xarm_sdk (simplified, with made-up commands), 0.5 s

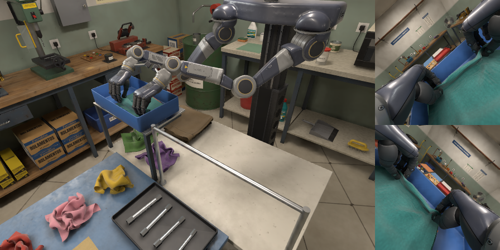R 646 -367 346, 29 9 -95, 91 29 31, 0, tips 16 38 124, 17 55 126, 5 52 126, -12 51 120, -28 49 109. L 646 -209 346, 31 -6 -95, -93 17 -31, 0, tips 16 -40 123, 22 -57 126, 3 -55 125, -13 -49 122, -27 -51 109. Base. Camera 1056 517 845, -55 -59 -58, -71 71 -5
right.set_servo_cartesian([645.8, -367.2, 346.1, 162.1, 0.0, 107.8])
right.set_gripper_position(1)
right.move_thumb(16.4, 38.4, 123.9)
right.move_index(16.6, 54.8, 125.9)
right.move_middle(5.1, 52.1, 126.5)
right.move_ring(-11.9, 51.0, 119.8)
right.move_little(-27.9, 49.4, 109.0)
left.set_servo_cartesian([646.2, -208.8, 346.5, -161.9, -0.1, -100.4])
left.set_gripper_position(3)
left.move_thumb(16.4, -40.5, 122.9)
left.move_index(21.7, -56.7, 125.9)
left.move_middle(3.1, -54.8, 125.1)
left.move_ring(-12.7, -49.3, 121.8)
left.move_little(-27.3, -51.3, 109.3)
base.move(0.0, 0.0, 0.0)

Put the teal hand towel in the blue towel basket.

right.set_servo_cartesian([647.3, -366.9, 349.4, 163.3, 0.2, 107.8])
right.set_gripper_position(189)
right.move_thumb(15.2, 27.9, 124.5)
right.move_index(21.0, 65.5, 125.0)
right.move_middle(4.0, 66.2, 124.7)
right.move_ring(-12.2, 65.5, 121.8)
right.move_little(-27.7, 66.7, 109.8)
left.set_servo_cartesian([647.2, -208.6, 348.9, -163.3, 0.0, -100.4])
left.set_gripper_position(197)
left.move_thumb(14.5, -27.4, 124.6)
left.move_index(20.7, -66.0, 125.5)
left.move_middle(3.6, -66.0, 125.9)
left.move_ring(-11.7, -61.1, 120.7)
left.move_little(-27.8, -63.8, 109.3)
